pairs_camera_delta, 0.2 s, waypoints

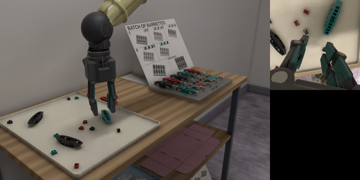R -98 48 785, 2 93 36, 93 -15 33, 40. Base. Camera 411, -1 -93 -35

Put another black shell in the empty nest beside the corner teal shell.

position x=-47 y=+17 z=-39 rotation rx=-0.2 ry=-22.1 rz=-7.9 | base forward=+0 left=+0 turn_left=+0.0
